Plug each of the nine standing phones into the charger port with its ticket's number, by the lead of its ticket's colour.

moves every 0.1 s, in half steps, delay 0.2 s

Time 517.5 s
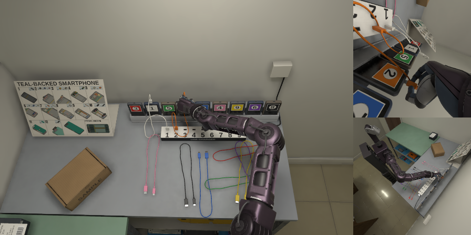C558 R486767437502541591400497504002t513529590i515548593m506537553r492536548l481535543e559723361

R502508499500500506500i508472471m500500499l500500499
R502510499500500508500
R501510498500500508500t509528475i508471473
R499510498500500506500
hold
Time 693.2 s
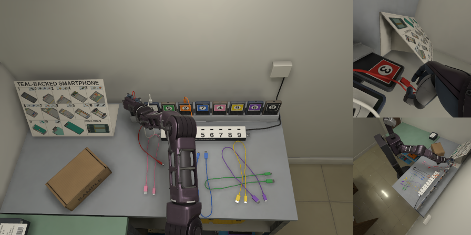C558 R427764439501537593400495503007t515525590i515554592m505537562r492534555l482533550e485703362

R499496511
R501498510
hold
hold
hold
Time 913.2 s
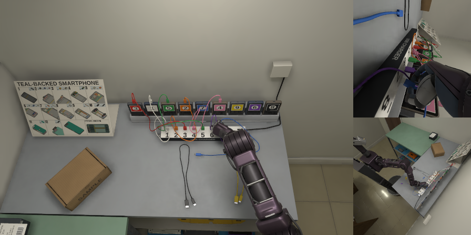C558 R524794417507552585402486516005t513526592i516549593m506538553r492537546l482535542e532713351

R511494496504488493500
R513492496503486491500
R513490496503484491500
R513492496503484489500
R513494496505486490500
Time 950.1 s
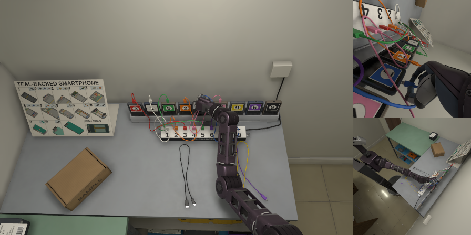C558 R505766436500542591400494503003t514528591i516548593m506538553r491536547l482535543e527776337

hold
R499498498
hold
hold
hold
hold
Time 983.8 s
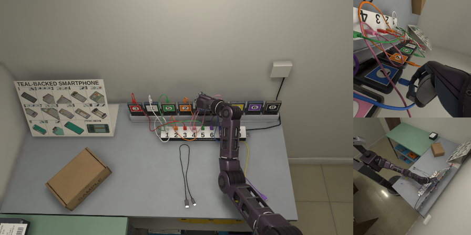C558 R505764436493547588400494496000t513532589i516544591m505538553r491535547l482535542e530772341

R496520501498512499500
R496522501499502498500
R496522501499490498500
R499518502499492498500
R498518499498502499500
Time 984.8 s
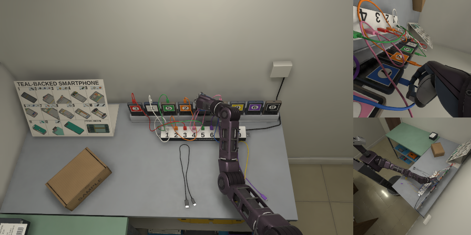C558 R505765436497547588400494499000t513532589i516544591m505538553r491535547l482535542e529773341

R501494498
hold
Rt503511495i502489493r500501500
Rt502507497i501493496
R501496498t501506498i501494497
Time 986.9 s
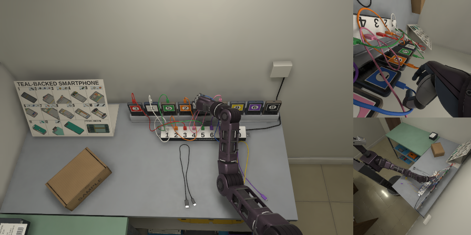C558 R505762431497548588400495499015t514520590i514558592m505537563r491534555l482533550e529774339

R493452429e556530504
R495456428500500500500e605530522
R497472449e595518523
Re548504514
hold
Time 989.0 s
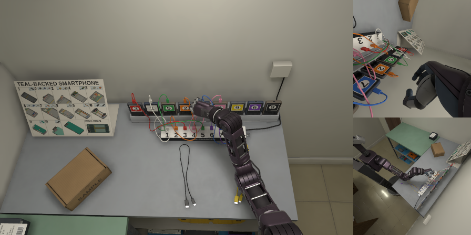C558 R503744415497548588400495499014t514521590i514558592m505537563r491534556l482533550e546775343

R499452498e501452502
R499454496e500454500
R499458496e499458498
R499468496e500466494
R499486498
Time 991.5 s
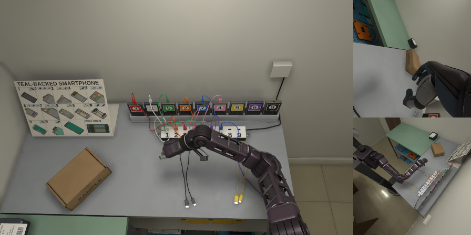C558 R470769365474595519409483463014t514521590i514558592m505537563r491534556l482533550e560754347

R532574413444506475500e519516488
R538568419446508473500e524514490
R546564425445514471500
R548562433449516470500
R544560445456518472500
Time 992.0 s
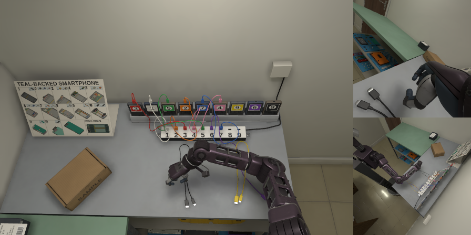C558 R476786345491597478405485473014t514521590i514558592m505537563r491534556l482533550e564757344

R537558457465514475500
R523554474478510484500
R511546488
R501528496498502499500
hold
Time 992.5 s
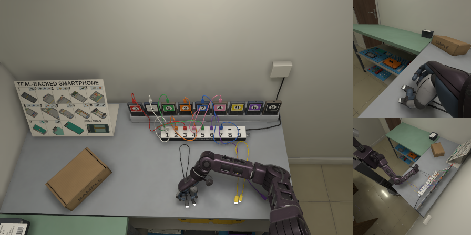C558 R487802331506584446401500489014t514521590i514558592m505537563r491534556l482533550e570764339

hold
hold
R495504512
R489510526
R485520534
R487524531e472490511
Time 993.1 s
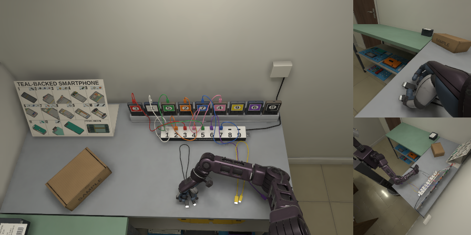C558 R486804332506584446401500489014t514521590i514558592m505537563r491534556l482533550e569766338

R491524517502500499500e483488512
R497520503e492490509
R502512487e502498501
R504506478t500501500
R504504472
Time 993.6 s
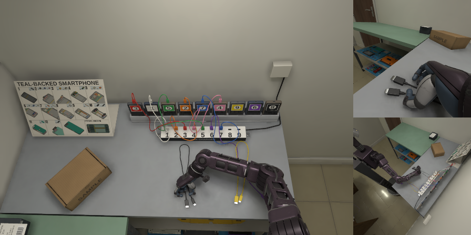C558 R484810338506584446401500489014t514521590i514558592m505537563r491534556l482533550e564764340

R504504472
R504506472t500499502
R503506474
hold
R501506489t500498503
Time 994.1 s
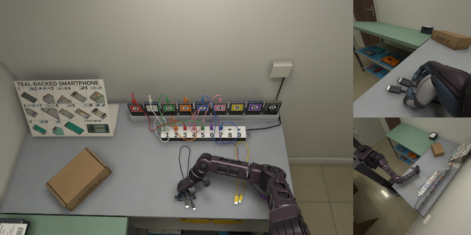C558 R485810333506584446401500489012t514523589i514558592m505537563r491534556l482533550e566764339

Rt500497503
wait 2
Rt500503501i501495500
Rt500504501
Ri500495500
Ri500495500
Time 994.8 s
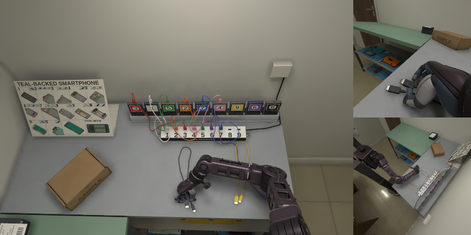C558 R485810332506584446401500489011t515523590i515557592m505537563r491534556l482533550e567765339

Rt499497501i500495500
Rt499500500i500497499
Rt500507498i502492496m500500497r500500498l500500498
Rt500512496i502489493
R501502496t500513495i502488493r500500497l501500498
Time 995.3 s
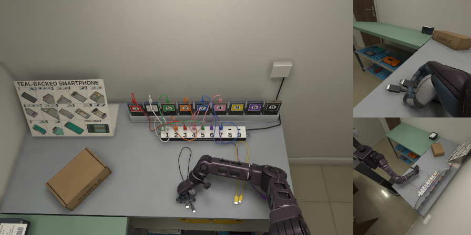C558 R485810331506584446401500489007t515525590i515550592m505537563r491534556l482533550e567765338

R501496496m500500497l501501498
R501486496r500500498
R501476496m500500497r500500498l500500498
R499470496i501487493m500500497r500500498l500500498
R499470498
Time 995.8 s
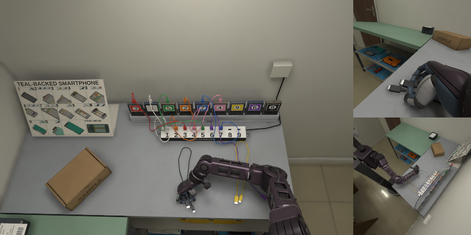C558 R485809331506584446401500489005t514526590i517550592m506537558r492534552l482534547e567764339

R499476498t502513494m500500498r500500498l500500498
Ri501487492m500500498r500501498
hold
hold
Rm500501499r500501498l500501499
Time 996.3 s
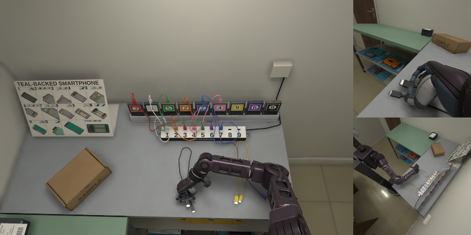C558 R485803331506584446401500489005t514526590i517550592m506537554r492534549l482534544e568762340

hold
hold
R499500498
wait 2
R506490506506500500500
R517480516513502502500
R533472534526502503500
R548472546537504503500
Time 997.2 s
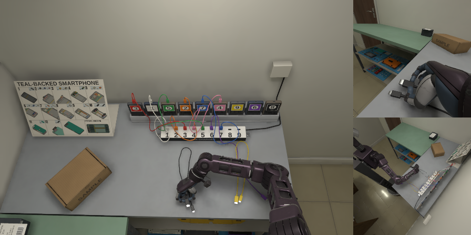C558 R485803332506585447401500489005t514526590i517550592m506538553r492536547l482535543e569762340

R561472561547506502500
R569474569553508503500
R573474574557508503500
R573474574560506505500e575490473
R573474574557506503500e566510457
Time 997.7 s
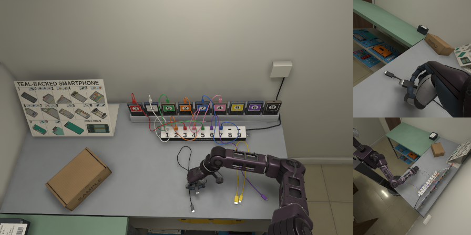C558 R497797345502597476400501493005t514526590i517550592m506538553r492536547l482535543e583755342

R573476574557508503500e556528443
R573476576557508503500e552528438
R573476576559508503500e544534432
R573476574559508503500e541526437
R571478574557508503500e539516442
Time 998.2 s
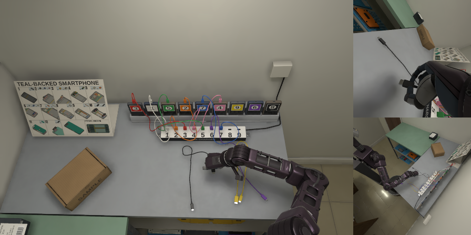C558 R515791365498597525400499499005t514526590i517550592m506538553r492536547l482535543e599757331

R568480579557508503500
R561486588557506503500
R539504601554506504500
R518520612547506504500
R503530612537506503500
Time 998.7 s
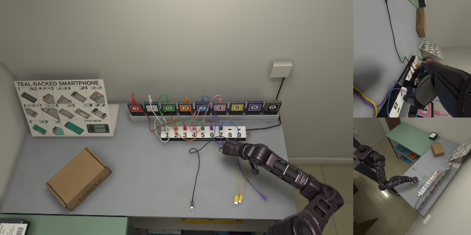C558 R533785387499574567400495504005t514526590i517550592m506538553r492536547l482535543e608761318

R499528599525504501500
R498520574515502500500
R498514549
R497506524502500501500
R498502507
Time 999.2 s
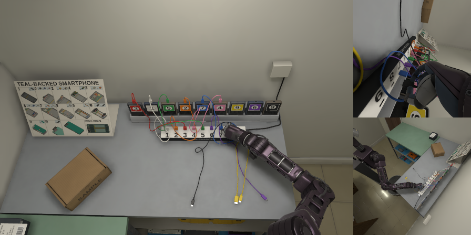C558 R536790412500553585400492506005t514526590i517550592m506538553r492536547l482535543e602761324

hold
hold
hold
hold
R495500497
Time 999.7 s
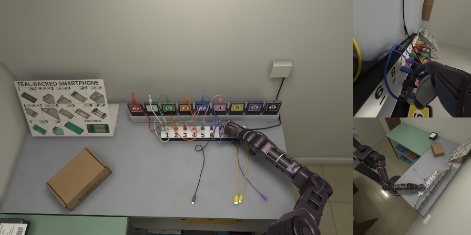C558 R536791415500552586401491506005t514526590i517550592m506538553r492536547l482535543e601760327

hold
hold
R499498496
hold
hold
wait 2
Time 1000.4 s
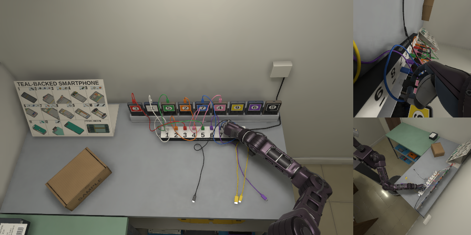C558 R536791415500552585401491506005t514526590i517550592m506538553r492536547l482535543e601760326

hold
R499504498500502500500
R501508498
R503512497
R501512498
hold
R498502499
hold
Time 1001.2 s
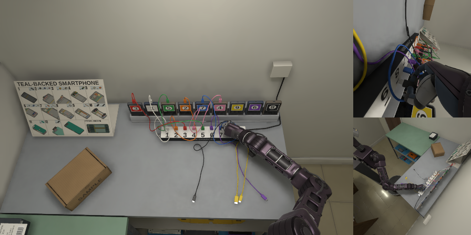C558 R536793415501552585401491506005t514526590i517550592m506538553r492536547l482535543e600761326

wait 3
R499502498
R499504498
R499506496
R499504496
hold
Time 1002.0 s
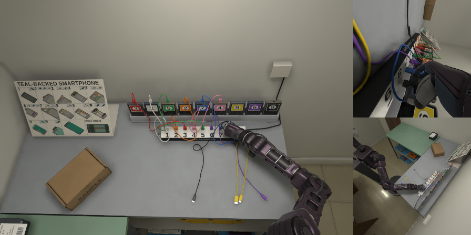C558 R536794415501552585401491506005t514526590i517550592m506538553r492536547l482535543e600761326

R499502498
hold
hold
hold
hold
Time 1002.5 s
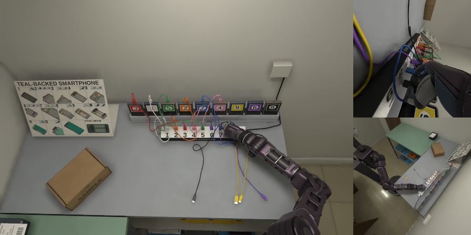C558 R536795415501552585401491506005t514526590i517550592m506538553r492536547l482535543e600761326

hold
R499500498501500504500t503521488i503479485m500499501r500500501
R501500496500500506500t505530478i505473474
R501502496500500508500t506531476i506472472r500501500
R501504498t506531475i507471471m500500499
R499506498
R499508498t507529476i508469470
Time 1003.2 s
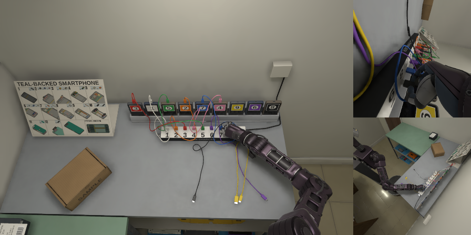C558 R537795415499552585401487506004t513528590i515552593m506537554r492536547l482535543e601761326

R499510498i508468469
R500512500
R498512501498502501500
R498512501
hold
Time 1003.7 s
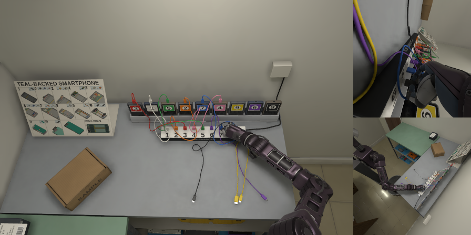C558 R537796415498551586401486506002t512531589i515555593m506537553r492536547l482535543e601761326

hold
R498508499499494498500
R500508500499490498500
R500510500500486500500
R502514499500484500500
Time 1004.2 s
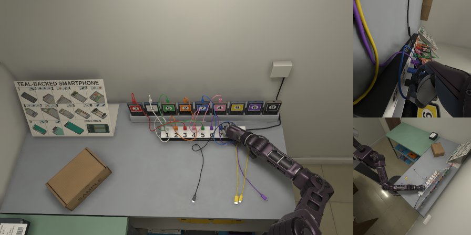C558 R537796415497552586401486504002t512532589i515556593m506537553r492536547l482535543e601760326

R501514498499486498500
R500512500499494498500t508525480
R496506499500510500500
R496506499500524500500e471614432
R498508499
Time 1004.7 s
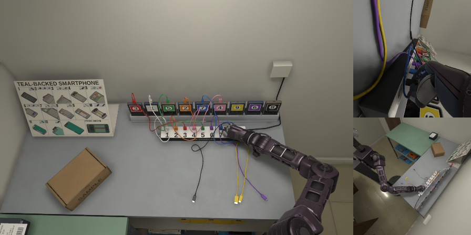C558 R538797415489552585401486496001t512533587i514557593m506537553r492536547l482535543e604747334

R499510498499506498500
R500510500499498498500
hold
hold
hold
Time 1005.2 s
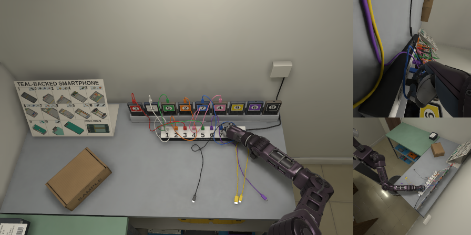C558 R538798415496552586401486504001t512533588i514557592m506537553r492536547l482535543e601760326

R498502499
R498496499
R498494499
hold
hold
R497500497501496504500
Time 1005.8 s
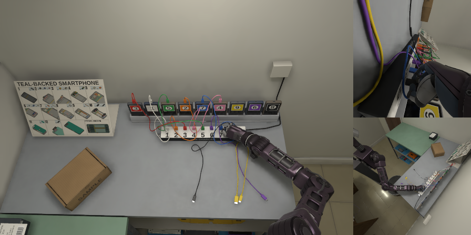C558 R538797415496552585401486504001t513533588i515557593m506537553r492536547l482535543e602760326

R499506496502494506500
R499510498500494506500
R500514500499496504500
R500514500
hold
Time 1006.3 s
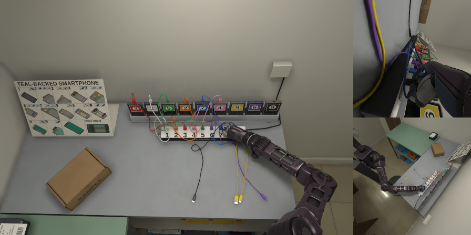C558 R538797415492551586402482501001t512534588i515557593m506537553r492536547l482535543e603755329

hold
R499504498
R499496498
R499494498
hold
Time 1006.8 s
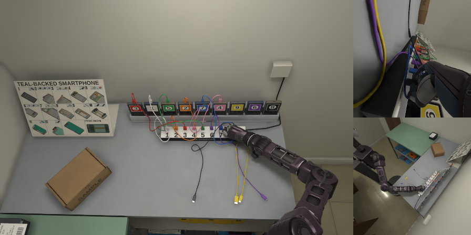C558 R538798415491551585402482500001t512534588i514558593m506537553r492536547l482535543e604752331

hold
R495498497i508465471
R491498499t505518487i506469479m500500502r500499501l500500501
Rt503503498i502483493m500499506r500499503l501499505
Rt502491503i500496499m500498507r500497506l500499504
Rt502492502i500500498m500499507r500498506l500499505
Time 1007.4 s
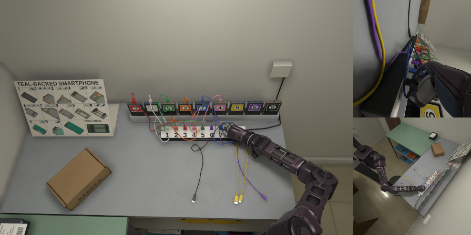C558 R538797415491552585402482501001t513534588i515558593m506537553r492536547l482535543e604753330

R499502498t502493502i500502499m500501505
Rl501499502
Rt500499500i499501500r500500502l501500501
Rr500500501
hold
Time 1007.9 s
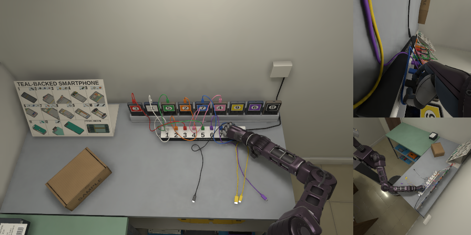C558 R537797415491552585402482501011t515523591i515556592m506537562r492533554l482533549e604754330

R499498496t499498500i500501500
R500492485t499497500
R501482470498500501500
R502468445490498501500
R502454426481498500500t501500500
R500446412466498498500t500501500e528514449
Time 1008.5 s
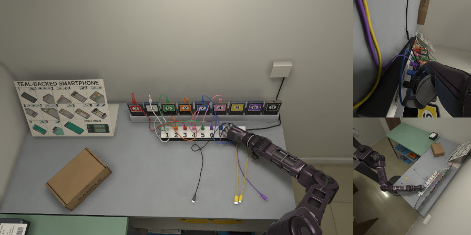C558 R538795412491553585402482501013t514521591i514557592m506537563r492533555l482533550e605756327

R494446406451498498500e515514462
R478460402443498499500e496520480
R463478400441498497500e485518498
R445498402441498497500
R433510399441496497500
